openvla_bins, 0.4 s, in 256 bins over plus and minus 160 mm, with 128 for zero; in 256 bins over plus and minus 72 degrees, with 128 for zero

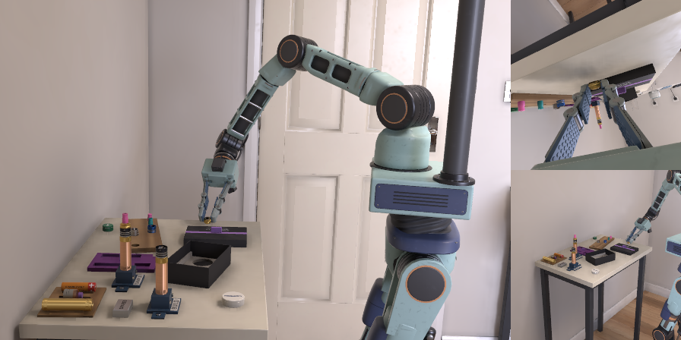R -127 119 1648, -17 72 -67, 98 7 -18, 21. Base. Camera 498, 3 -98 -21

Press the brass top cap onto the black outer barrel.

129 134 133 96 126 134 0 128 128 128
